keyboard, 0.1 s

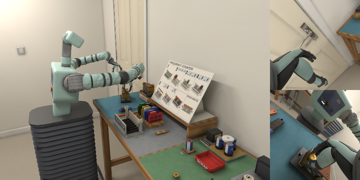R -74 565 1586, 0 100 0, -100 0 -9, 17, tips 12 24 104, 18 53 105, 4 54 105. L -187 511 1984, 0 100 0, -91 0 -41, 66, tips 13 0 104, 18 -78 105, 3 -79 106. Base. Camera 658, -1 33 94, 100 2 0

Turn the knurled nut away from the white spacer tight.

R> x16
